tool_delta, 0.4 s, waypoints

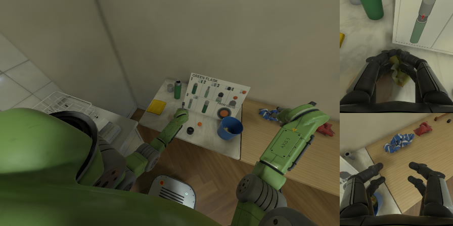R 602 504 315, 56 71 43, 61 0 -79, 56, tips 18 -36 147, 18 36 146, -18 35 146, -18 -35 146. L 106 771 553, 15 71 69, 98 0 -21, 0, tips 18 6 148, 18 -6 149, -18 -16 146, -18 15 146. Base. Camera 797, 0 82 57, 100 0 0

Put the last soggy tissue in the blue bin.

R500500500500500500501t500500499i500500500m500500500r500500500 L505500495500500500500t500466476i500547461m500543472r500457471 B500500500
